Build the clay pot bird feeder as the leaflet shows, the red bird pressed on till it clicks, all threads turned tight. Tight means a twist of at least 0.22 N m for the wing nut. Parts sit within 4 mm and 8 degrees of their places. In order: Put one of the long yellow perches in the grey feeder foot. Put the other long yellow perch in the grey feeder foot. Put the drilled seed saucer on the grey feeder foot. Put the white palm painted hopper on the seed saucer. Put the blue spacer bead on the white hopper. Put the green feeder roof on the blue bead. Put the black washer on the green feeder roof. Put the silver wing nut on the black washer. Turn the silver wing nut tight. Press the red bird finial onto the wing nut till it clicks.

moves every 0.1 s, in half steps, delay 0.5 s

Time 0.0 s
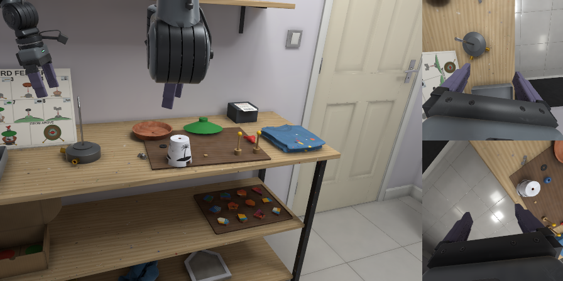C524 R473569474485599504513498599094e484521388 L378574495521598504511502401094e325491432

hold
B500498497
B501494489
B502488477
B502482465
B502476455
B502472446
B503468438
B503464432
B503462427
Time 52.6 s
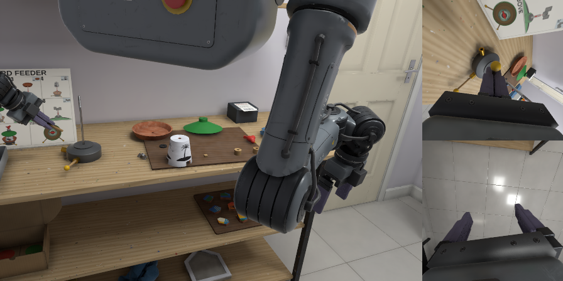C524 R576611422492599514579498562094e524562353 L362613514541575552528435571007e351490462

hold
hold
L498514510
L497528519
L497540523
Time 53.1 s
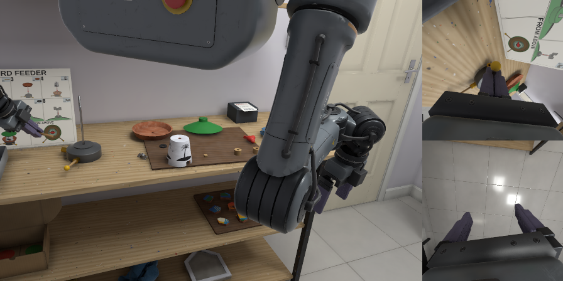C524 R576611422492599514579498562094e524562353 L355619515537577551513441579007e351494461

L495548528500498500500
L494550531
L496546530500498500500
L501536522
L508524514
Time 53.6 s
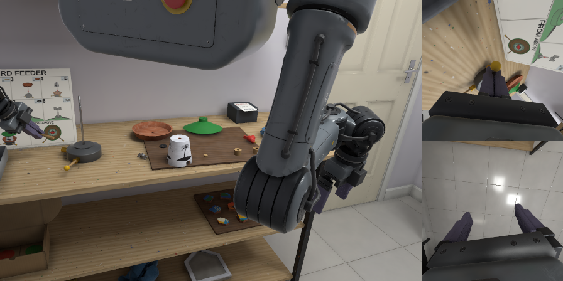C524 R576611422492599514579498562094e524562353 L355622517538577551513441579007e351498460

hold
L501502502
L498500501
hold
L502500499
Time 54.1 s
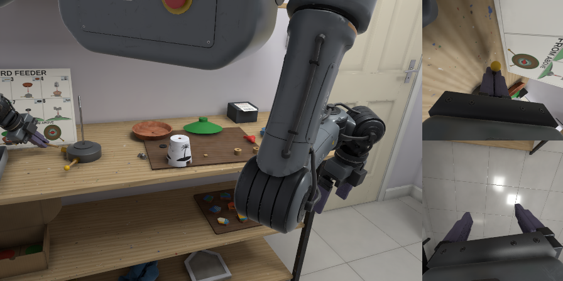C524 R577611422492599514579498562094e524562353 L354634524538577552512441580007e355514459

L504500498
L505500498
L508502499
L511502500
L512502501
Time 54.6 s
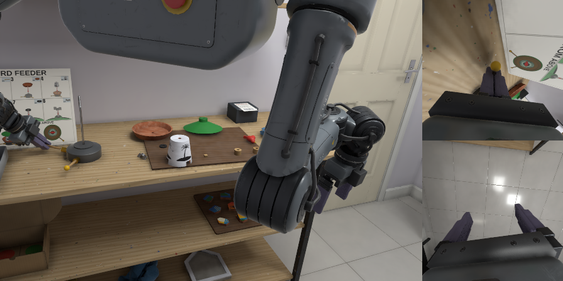C524 R576611422492599514579498562094e524562353 L355636525537577552512441580007e356515459

L511502500
L500500500
hold
hold
hold
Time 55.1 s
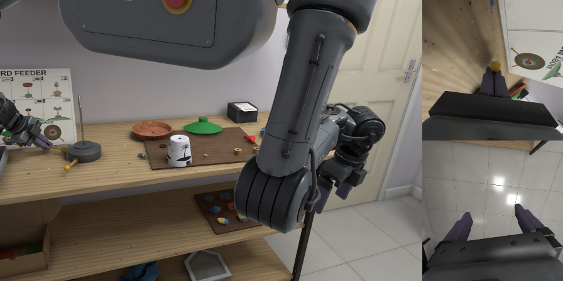C524 R576611422492599514579498562094e524562353 L357636525537577552512441580007e356515459

hold
hold
hold
L504500500
L509502500
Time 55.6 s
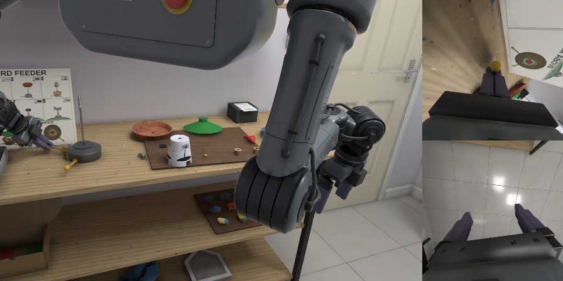C524 R576611422492599514579498562094e524562353 L357636525537577552512441580007e356515459

L513502499
L513502499
L511502500
L511502500
L509502500
hold
L503500501
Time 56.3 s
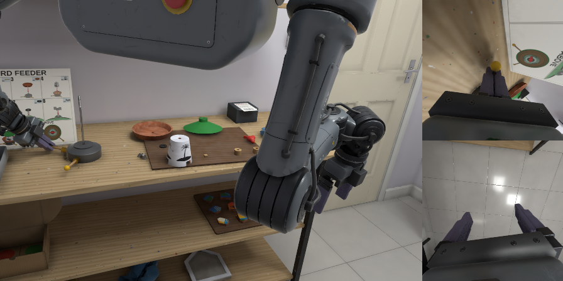C524 R576611422492599514579498562094e524562353 L359637525537577552512441580007e356515459

hold
hold
L500500500500500500513
hold
hold
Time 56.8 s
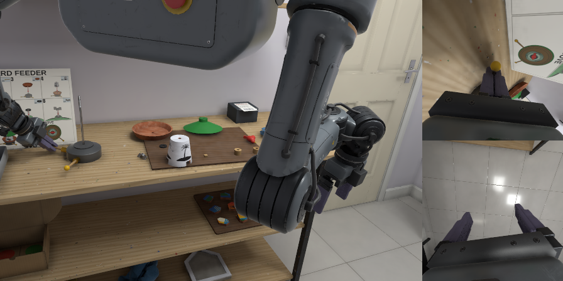C524 R576611422492599514579498562094e524562353 L361637525537577552512441580007e356515459

hold
hold
hold
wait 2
L494490492
L488476483
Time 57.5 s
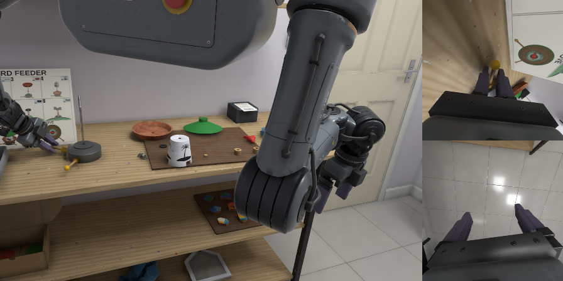C524 R576611422492599514579498562094e524562353 L361637525537577552512441580020e356515459

L481460476
L478448470
L479442472
L487442480
L493452490501500497500
L498468496
L501484497
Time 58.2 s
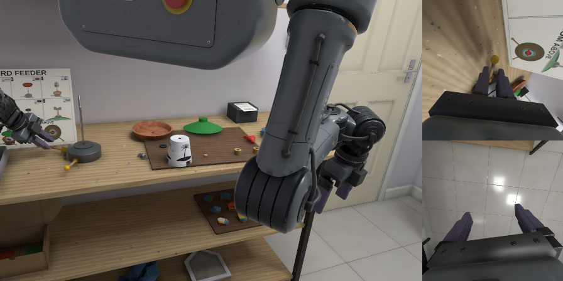C524 R576611422492599514579498562094e524562353 L358629520537577552512441580020e353505459

hold
hold
hold
R500496500 L500498500
R500484500e500484500 L500486500e500484500
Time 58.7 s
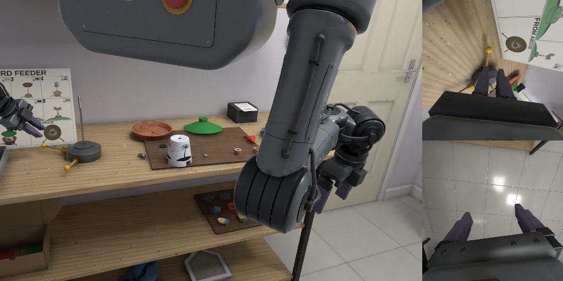C524 R576611422492599514579498562094e524562353 L356618517537577552512440579020e351495461

R500470500e497468503 L500470500e500468500
R500458500e502458499 L499456503e500456500
R500448500e509458491 L500448500e499446503
R500450500e508458492 L500450500e499448503
R498458501e500460500 L500458500e500458500
R498462501e499460503 L500462500e500462500
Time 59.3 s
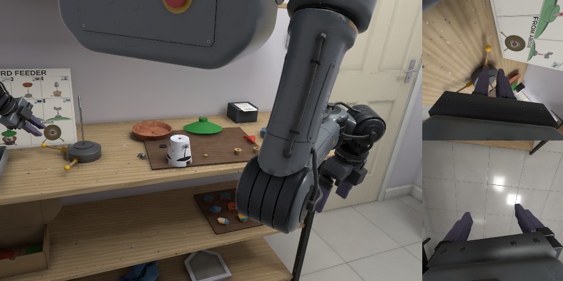C524 R576609422492599514579498561094e524561352 L356617517538577552511440579020e351492461

R500460500e501460502 L500460500e500460500
R500460500e501460502 L501460502e500458500
R501464502e495460504 L500464500e500464500
R500474500e486462513 L499476498e501474497
L500490500
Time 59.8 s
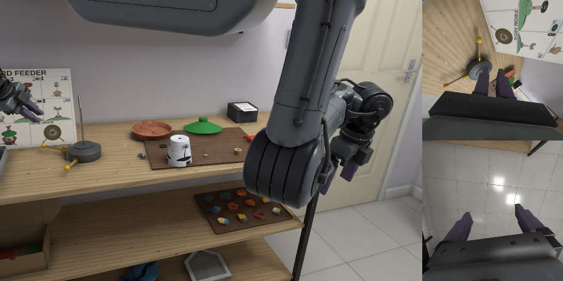C524 R576596422492599514579498562094e525547351 L356603517538577552512440579020e351477461

hold
hold
hold
hold
hold
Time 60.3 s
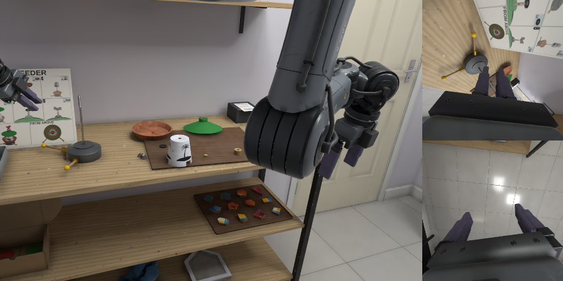C524 R576587422492599514579498562094e524539352 L356594517538577552512440579020e351470461

B504497504
B509491511
B516485518
B522479524
B528474531
